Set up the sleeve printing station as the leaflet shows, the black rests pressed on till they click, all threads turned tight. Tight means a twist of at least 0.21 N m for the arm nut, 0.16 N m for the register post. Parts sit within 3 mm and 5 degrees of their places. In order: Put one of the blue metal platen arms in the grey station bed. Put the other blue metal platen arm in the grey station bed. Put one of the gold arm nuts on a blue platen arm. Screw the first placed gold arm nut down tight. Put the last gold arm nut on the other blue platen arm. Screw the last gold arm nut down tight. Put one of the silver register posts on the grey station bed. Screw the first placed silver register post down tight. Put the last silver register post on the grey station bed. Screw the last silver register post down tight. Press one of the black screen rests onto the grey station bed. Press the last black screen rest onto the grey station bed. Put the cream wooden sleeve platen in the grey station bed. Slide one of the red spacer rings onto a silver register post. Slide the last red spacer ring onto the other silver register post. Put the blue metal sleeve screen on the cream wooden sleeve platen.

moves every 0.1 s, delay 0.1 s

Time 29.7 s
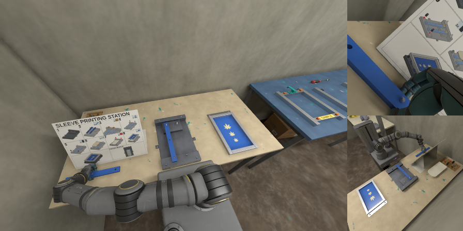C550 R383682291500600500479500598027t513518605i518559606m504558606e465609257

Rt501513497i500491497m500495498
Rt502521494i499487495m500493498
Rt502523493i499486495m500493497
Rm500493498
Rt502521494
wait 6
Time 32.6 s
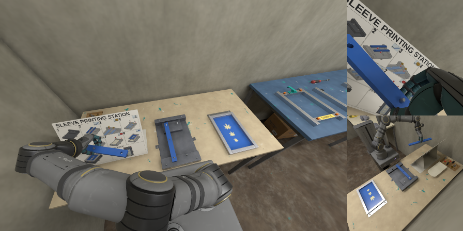C550 R414620304500600500515500599024t513520604i517557605m503557605e486566253

R513482507
hold
R501498501
hold
hold
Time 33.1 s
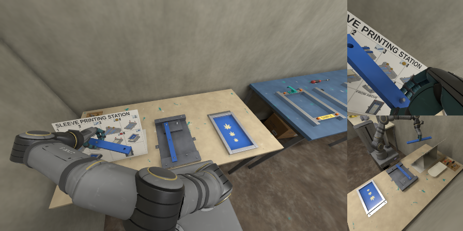C550 R418613306500600500520500598024t513520604i517557605m503557605e490563254

Rt501521494
hold
R501499501
hold
hold
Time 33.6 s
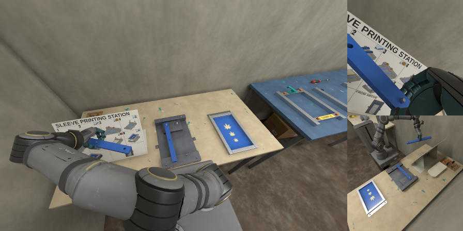C550 R418613305500600500520500598024t513520604i517557605m503557605e490563254

R517482508500505500500
R532466514500511500500
R545456520500515500500
R549457521500517500500
R552463523500518500500
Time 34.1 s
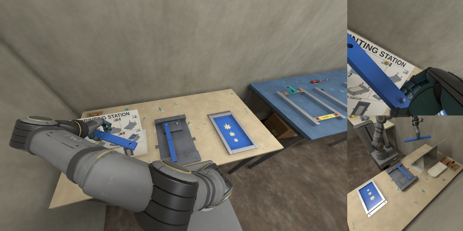C550 R429602310500600500533500594024t512520604i517557605m503557605e495559256

R555469524500519500500
R558482526500520499500
R560494526500521499500
R560510526500521499500
R558521525500520500500
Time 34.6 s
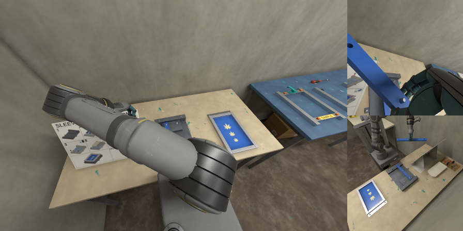C550 R454593321500600500560500580024t512520604i517557605m503557605e509551262

R555531524500519500500
R552536523500518500500
R549541521500516500500e528499528
R546544520500515500500e520501521
R542547518500514500500e507500508
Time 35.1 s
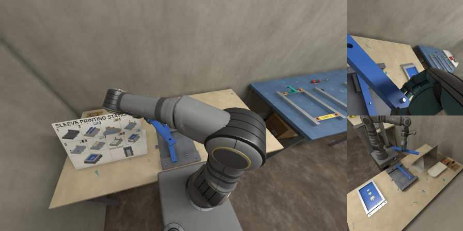C550 R478609331500600500580500560024t512520604i517557605m503557605e525548275

R539550516499514500500e483500486
R536551515500513500500e457503468
R534552515500512500500e443509468
R533553516501511500500
R533555516500511500500
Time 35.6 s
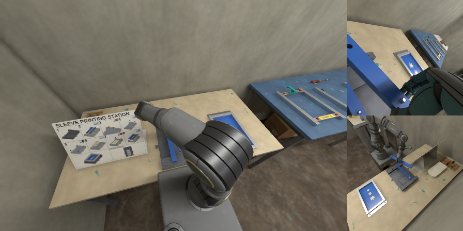C550 R494633338500600500591500542024t512520604i517557605m503557605e515549269

R533554515500511500500
R532552514500511500500
R529547513500510500500
R525541511500508500500
R519534508500506500500
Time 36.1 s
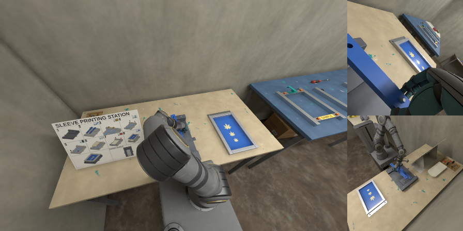C550 R508657344500600500596500527024t512520604i517557605m503557605e493559273

R512527505
R506516502
R502507501
hold
hold
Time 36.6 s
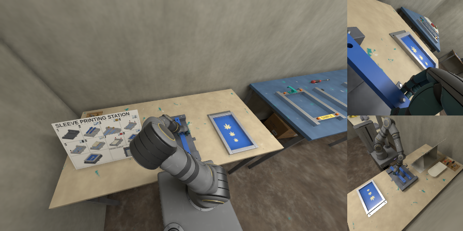C550 R512666346500600500597500523024t512520604i517557605m503557605e486565280

hold
R499498501499501500500
R498499501497501500500
R498503501
R500508501
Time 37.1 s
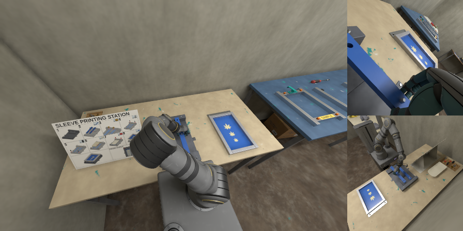C550 R511667346500600498598500522024t512520604i517557605m503557605e486566281

R501510501
R501509501
R500506500
hold
hold
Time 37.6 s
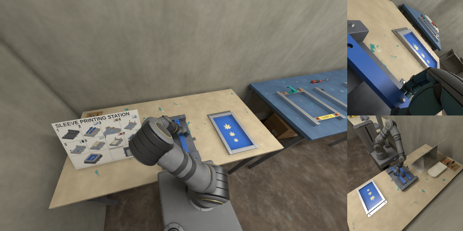C550 R511670346500600497598500522024t512520604i517557605m503557605e485568283

hold
R501501501
R501504501
R501507501
R501509500
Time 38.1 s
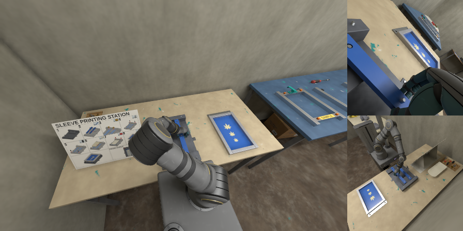C550 R511672346500600497598500522024t512520604i517557605m503557605e484569283

R501508500
R501506500
hold
hold
hold
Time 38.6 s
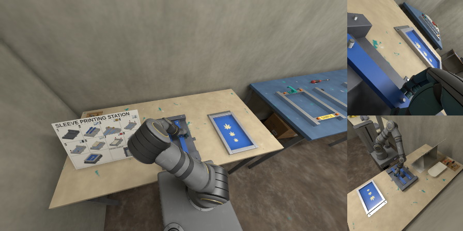C550 R511675346500600497598500522025t512519604i518557605m503557605e483571285

R501500501t502516496i500490497m500494498
Rt500506499i500497499m500498499
Rt500499500i500501500m500501500
Rt500499500i500501500
Rt500498500i500502500m500502500
Rt500498500i500502500m500503500
Rt500495500i500506500m500506500
Rt500492500i500510500m500509500
Rt500494500i500508500
hold
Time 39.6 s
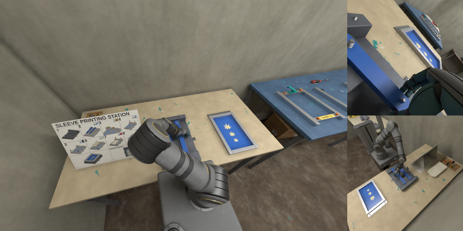C550 R511675346500600497598500522038t512513605i518564606m503564605e482571285

hold
hold
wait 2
R501497500
R501486501500499500500
R502473502500496500500
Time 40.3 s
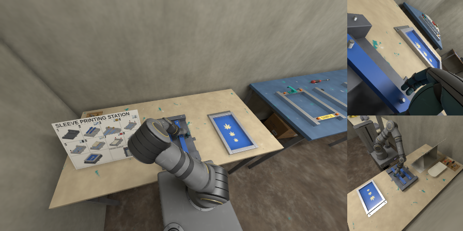C550 R512673346500600498597500522046t512510605i518568605m503569605e483570284

R504467508500485500500
R507468514500474500500
R510472518500466500500
R511476520500463500500
R511478521501461500500
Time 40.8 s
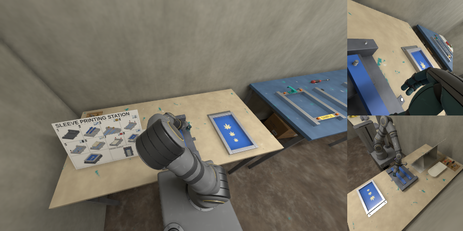C550 R514660352501600498582501558046t512510605i518568605m503569605e494559278

R510479521501461500500
R510479520500461500500
R511479520500462500500
R511481519500464501500
R510483518500467501500
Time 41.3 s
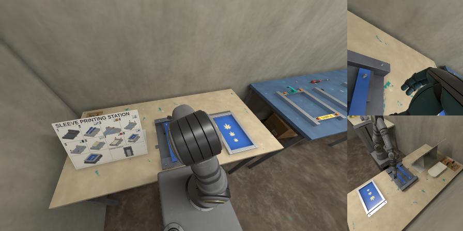C550 R518651360502600499540501592046t512510605i518568605m503569605e508552278

R508484516500471501500
R507486514501476500500
R506487512501480500500
R506489510501482500500
R506490510500482500500
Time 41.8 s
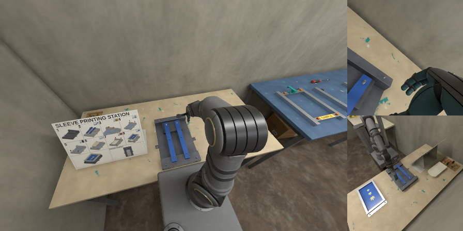C550 R522644367501600499498501600046t512510605i518568605m503569605e527548280

R506488511500479500500
R506486514500475500500
R507483516500471501500
R509481519501466501500
R510479521501463501500
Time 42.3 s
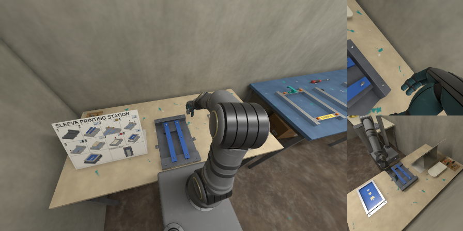C550 R525638373501600500459501591046t512510605i518568605m503569605e529549285

R510479521500461501500
R511479521500461500500
R511479520500461500500
R510480520500462500500
R509481518499465501500
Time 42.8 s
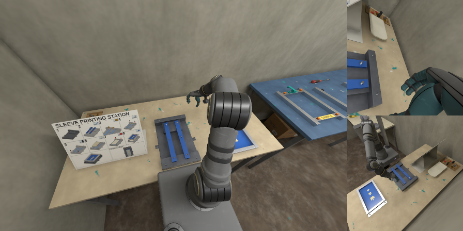C550 R529629381501600501417500556046t512510605i518568605m503569605e531554297

R508483516499469501500
R507486514500474500500
R506489511500480500500
R504493506500488500500
hold
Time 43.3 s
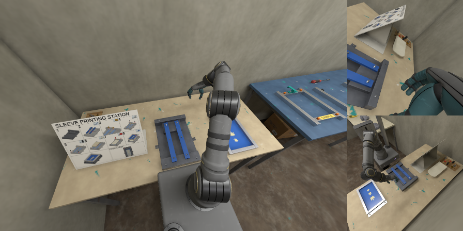C550 R532623388500600500401500517046t512510605i518568605m503569605e535564312

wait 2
R500500501
hold
B500501500
B500508500
B501519500
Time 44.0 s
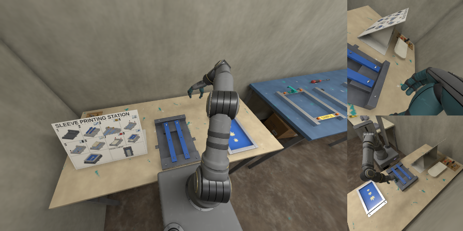C550 R532622388500600500401500515046t512510605i518568605m503569605e534566313

B501531500
B502542501
B502551501
B502557501
B502562500
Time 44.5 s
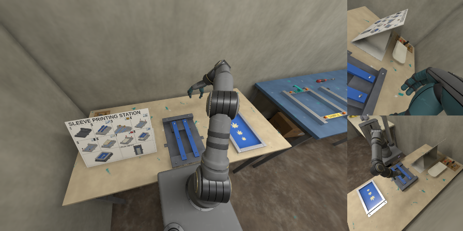C550 R532622388500600500401500515046t512510605i518568605m503569605e535566313

B503564500
B503565501
B503563501
B502558501
B502551500
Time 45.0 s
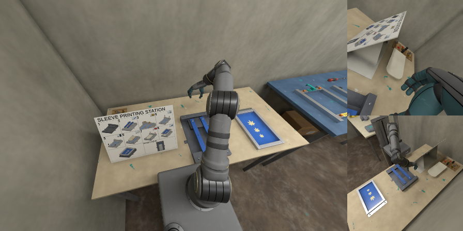C550 R532622388500600500401500515046t512510605i518568605m503569605e536566313

B502543500
B501533500
B501522501
B501511500
B506506500
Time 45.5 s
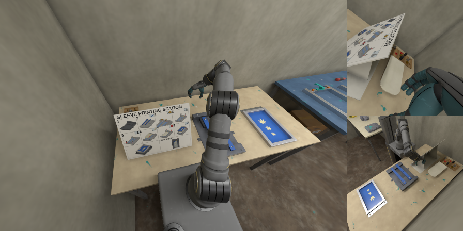C550 R533622388500600500401500515046t512510605i518568605m503569605e537566314

B516509500
B530517500
B541524500
B546527500
B546528500
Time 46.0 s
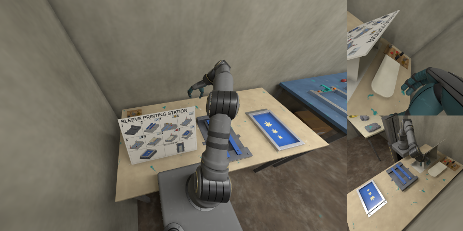C550 R532622389500600500401500515046t512510605i518568605m503569605e535566314

B542525500
B533520500
B521512500
hold
hold
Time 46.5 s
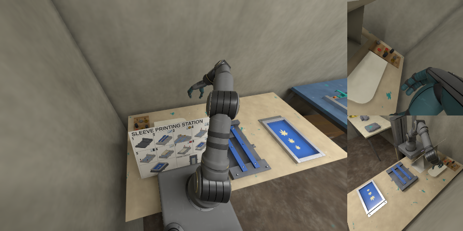C551 R532622388501600500401501515046t512510605i518568605m503569605e537566312

hold
hold
hold
hold
hold
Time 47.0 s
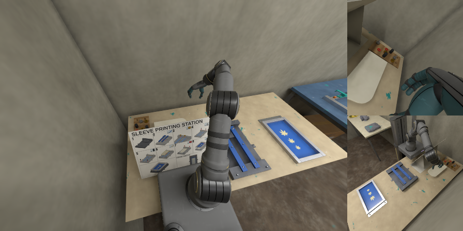C550 R532622388500600500401500515046t512510605i518568605m503569605e536566313

B501501500
B507508501
B514517501
B517520501
B511513501
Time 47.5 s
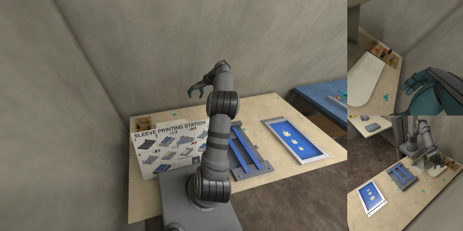C550 R532622388500600500401500515046t512510605i518568605m503569605e536566313

hold
hold
hold
hold
R498500499500501500500t501502500m500499500
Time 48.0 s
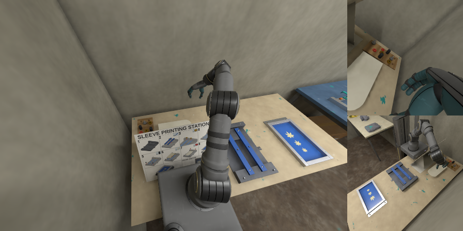C550 R532622388500600500401500515046t512510605i518568605m503569605e535566314

R493498489500507500500t501503500i500499500
R485496476500514500500t501508499i500496499m500498499
R473493460500523500500t500502500i500498500m500498500
R465492448500530500500t500504500i500497500m500498500
R461495444500535500500t500510498i500493499m500495499
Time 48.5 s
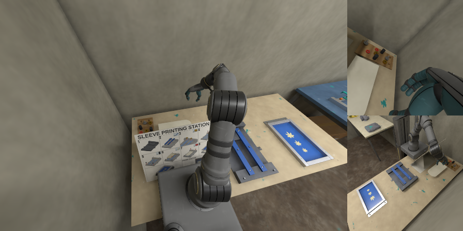C550 R526621379500600500406500535039t513515604i518566605m503567605e532557303

R460500446499538500500t500501500i500499500m500499500
R460506455499539500500t500497500m500499500
R461510465499539500500
R462516479500538500500
R463520490500536500500
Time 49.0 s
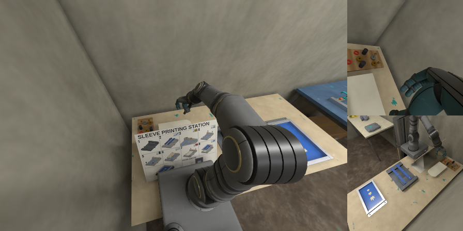C550 R508622358501600499442501581037t513515604i518564605m503564605e531547268

R464523499501531501500
R467523506501526501500
R470523509500523501500
R471523511500521501500
R469525514500521501500
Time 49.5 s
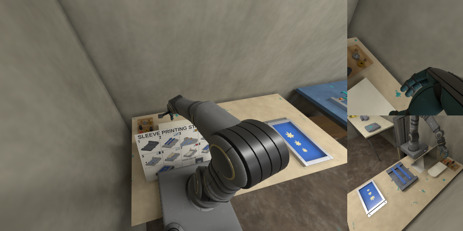C550 R493633358501600499482501598037t513514604i518565605m503564605e526547269

R466527518501522501500e502510559
R463529522502523501500
R458533527502524501500
R452538530502525501500
R451541531501525500500
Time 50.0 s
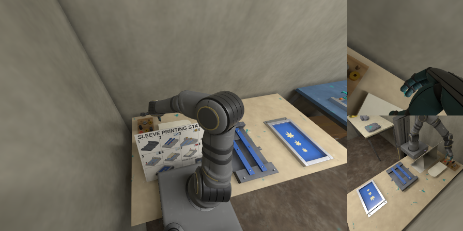C550 R476646367500600499517501599037t513514604i518565605m503564605e525553295

R453540530501523500500
R459536526501520500500
R466531522501517500500
R476528516501513500500
R485525510501508500500
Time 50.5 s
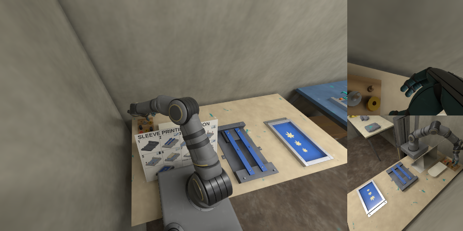C550 R457663379500600499548501588037t513514604i518565605m503564605e507576317

R493518505
hold
hold
hold
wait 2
R502503499
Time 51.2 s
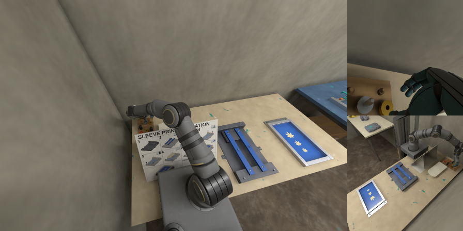C550 R453669381500600500552500586037t513514604i518565605m503564605e501584319

R502507499
R502513499
R501518499500501500500
R501522500
R501523500e497515506
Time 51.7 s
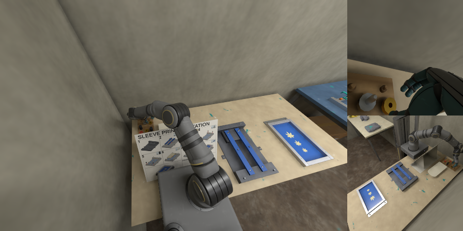C550 R454674380500600500552500585037t513514604i518565605m503564605e499588320

R501518500
R501510500
R500504500
hold
hold
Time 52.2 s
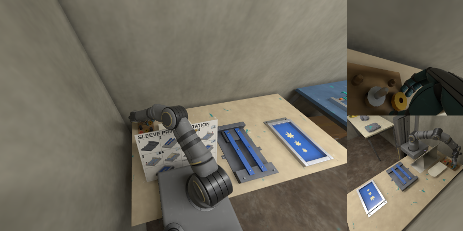C550 R454680380500600500552500585037t513514604i518565605m503564605e499591322

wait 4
R501499499
hold
hold
hold
Rt500503500i500497500m500498500
Rt500505500i500495500m500495500
hold
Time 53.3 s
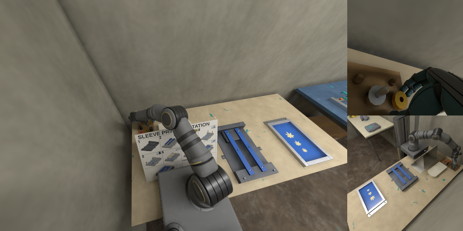C550 R454680380500600500552500585037t513515604i518564605m503564605e499591321

Rt500504500i500495500m500495500
Rt500503500i500495500m500496500
Rt500503500i500495500m500496500
Rt500503500i500495500m500496500
Rt500499500i500501500m500496500
